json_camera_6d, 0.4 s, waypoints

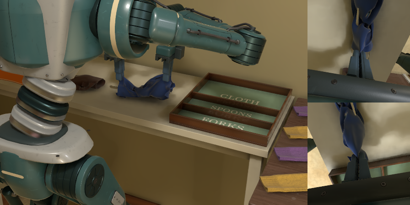R 43 -83 1503, -7 87 49, 43 -42 80, 4. L -115 -90 1577, 0 89 45, -46 40 -79, 3. Base. Camera 719, 1 -89 -46
{"right": {"position": [0.043, -0.083, 1.503], "rotation": [-0.899, -0.272, 0.344, 0.432, -0.416, 0.800], "gripper": 0.004}, "left": {"position": [-0.115, -0.090, 1.577], "rotation": [0.887, 0.204, -0.415, -0.462, 0.400, -0.791], "gripper": 0.003}, "base": [0.000, 0.000, 0.000]}

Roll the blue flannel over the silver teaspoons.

{"right": {"position": [0.044, -0.082, 1.502], "rotation": [-0.897, -0.291, 0.333, 0.432, -0.415, 0.801], "gripper": 0.005}, "left": {"position": [-0.120, -0.111, 1.575], "rotation": [0.885, 0.140, -0.445, -0.462, 0.397, -0.793], "gripper": 0.005}, "base": [0.000, 0.000, -0.001]}
